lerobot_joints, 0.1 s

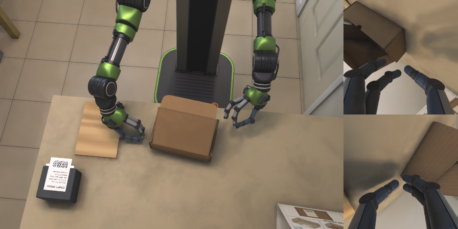R joints 12 7 74 21 -51 -115, 593 -180 35, 34 76 -55, -44 65 62, 7, tips 0 -13 145, 12 12 147, -12 11 147. L joints 4 -20 102 -3 -35 -70, 510 170 87, 74 -54 -39, 26 77 -58, 20, tips 0 16 145, 12 -38 147, -12 -5 146. Torso joints 781. Base. Camera 947 14 1193, -37 -7 -93, -13 99 -2
{"right_j1.pos": 11.6, "right_j2.pos": 6.7, "right_j3.pos": 73.9, "right_j4.pos": 20.6, "right_j5.pos": -51.1, "right_j6.pos": -115.3, "right_grip.pos": 6, "right_thumb_x.pos": 0.0, "right_thumb_y.pos": -12.6, "right_thumb_z.pos": 145.3, "right_index_x.pos": 11.5, "right_index_y.pos": 11.8, "right_index_z.pos": 147.0, "right_middle_x.pos": -11.5, "right_middle_y.pos": 11.4, "right_middle_z.pos": 146.7, "left_j1.pos": 3.8, "left_j2.pos": -19.6, "left_j3.pos": 102.2, "left_j4.pos": -3.4, "left_j5.pos": -34.9, "left_j6.pos": -70.2, "left_grip.pos": 16, "left_thumb_x.pos": 0.0, "left_thumb_y.pos": 16.0, "left_thumb_z.pos": 145.2, "left_index_x.pos": 11.5, "left_index_y.pos": -38.1, "left_index_z.pos": 146.8, "left_middle_x.pos": -11.5, "left_middle_y.pos": -5.2, "left_middle_z.pos": 145.6, "t1.pos": 781.0, "forward.pos": 0.0, "left.pos": 0.0, "turn_left.pos": 0.0}

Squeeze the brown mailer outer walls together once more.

{"right_j1.pos": 11.5, "right_j2.pos": 6.8, "right_j3.pos": 73.9, "right_j4.pos": 20.6, "right_j5.pos": -51.1, "right_j6.pos": -115.3, "right_grip.pos": 6, "right_thumb_x.pos": 0.0, "right_thumb_y.pos": -13.0, "right_thumb_z.pos": 145.6, "right_index_x.pos": 11.5, "right_index_y.pos": 11.6, "right_index_z.pos": 147.0, "right_middle_x.pos": -11.5, "right_middle_y.pos": 10.9, "right_middle_z.pos": 146.7, "left_j1.pos": 9.0, "left_j2.pos": -13.5, "left_j3.pos": 95.4, "left_j4.pos": 14.9, "left_j5.pos": -35.3, "left_j6.pos": -95.3, "left_grip.pos": 16, "left_thumb_x.pos": 0.0, "left_thumb_y.pos": 16.0, "left_thumb_z.pos": 145.1, "left_index_x.pos": 11.5, "left_index_y.pos": -38.5, "left_index_z.pos": 147.1, "left_middle_x.pos": -11.5, "left_middle_y.pos": -5.1, "left_middle_z.pos": 145.6, "t1.pos": 781.0, "forward.pos": 0.0, "left.pos": 0.0, "turn_left.pos": 0.0}
